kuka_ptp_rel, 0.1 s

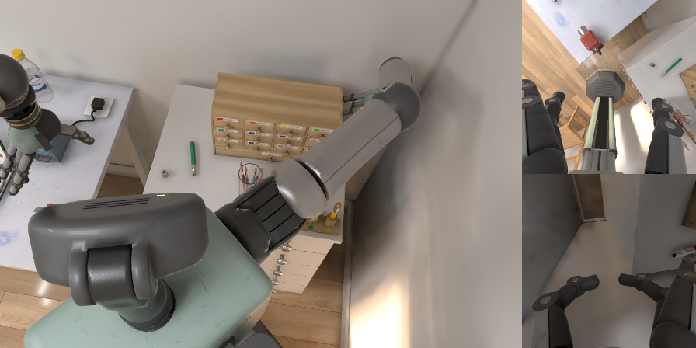R joints 20 96 -73 53 -31 34 32, 240 -863 35, 20 -7 -98, 77 63 11, 25, tips 0 -23 129, 23 101 130, 0 20 131, -23 103 129. L joints 134 5 -113 94 -69 43 -92, 485 -19 350, 0 0 -100, 0 -100 0, 126, tips 0 76 145, 23 -101 130, 0 -74 147, -23 -101 130. Torso joints 766. Base. Camera -106 -23 1125, 33 -35 -88, -66 -75 5

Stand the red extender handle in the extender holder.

R: PTP_REL {A1 0.44, A2 0.50, A3 0.16, A4 0.94, A5 -0.15, A6 0.21, A7 0.56}
R: GRIP(25.8)
